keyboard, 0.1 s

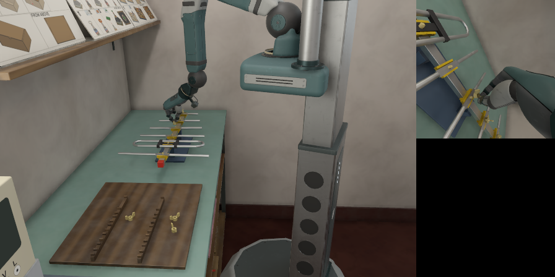R -162 502 1421, 2 92 40, -100 0 7, 0, tips 15 41 124, 16 54 126, 7 45 63. Base. Camera 623, -1 39 92, 100 3 0

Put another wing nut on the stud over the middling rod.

> f1 w1
